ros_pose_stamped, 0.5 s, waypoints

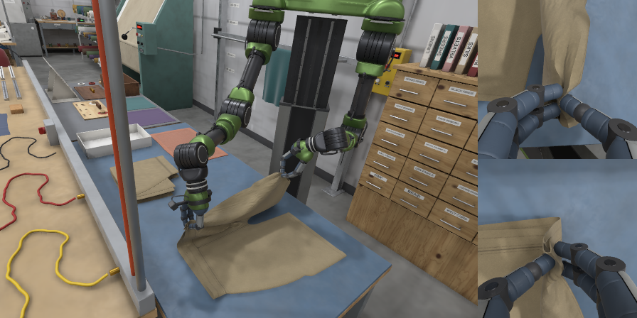R 706 -288 133, -13 -23 -96, -59 -76 26, 0, tips 0 -11 144, 12 5 147, -12 5 146. L 380 -31 187, 17 -43 -89, -57 -78 27, 0, tips 0 11 143, 12 -3 145, -12 -3 145. Base. Camera 1335 -27 737, -86 -17 -47, -24 97 8
right_pose: {position: {x: 0.7057, y: -0.2883, z: 0.1327}, orientation: {x: 0.939, y: -0.317, z: -0.025, w: 0.131}}
right_gripper: {position: 0.0000}
right_thumb: {thumb_x: 0.0000, thumb_y: -0.0105, thumb_z: 0.1438}
right_index: {index_x: 0.0115, index_y: 0.0048, index_z: 0.1471}
right_middle: {middle_x: -0.0115, middle_y: 0.0053, middle_z: 0.1461}
left_pose: {position: {x: 0.3800, y: -0.0305, z: 0.1871}, orientation: {x: 0.931, y: -0.276, z: 0.145, w: 0.189}}
left_gripper: {position: 0.0000}
left_thumb: {thumb_x: 0.0000, thumb_y: 0.0106, thumb_z: 0.1432}
left_index: {index_x: 0.0115, index_y: -0.0033, index_z: 0.1448}
left_middle: {middle_x: -0.0115, middle_y: -0.0028, middle_z: 0.1446}
base: {forward: 0.0000, left: 0.0000, turn_left: 0.000}

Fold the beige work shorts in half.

right_pose: {position: {x: 0.6814, y: -0.3150, z: 0.1327}, orientation: {x: 0.939, y: -0.317, z: -0.026, w: 0.129}}
right_thumb: {thumb_x: 0.0000, thumb_y: 0.0107, thumb_z: 0.1327}
right_index: {index_x: 0.0115, index_y: -0.0153, index_z: 0.1365}
right_middle: {middle_x: -0.0115, middle_y: -0.0123, middle_z: 0.1372}
left_pose: {position: {x: 0.3558, y: -0.0572, z: 0.1871}, orientation: {x: 0.931, y: -0.276, z: 0.146, w: 0.190}}
left_thumb: {thumb_x: 0.0000, thumb_y: -0.0091, thumb_z: 0.1327}
left_index: {index_x: 0.0115, index_y: 0.0117, index_z: 0.1369}
left_middle: {middle_x: -0.0115, middle_y: 0.0113, middle_z: 0.1369}
base: {forward: 0.0201, left: 0.0228, turn_left: 0.000}
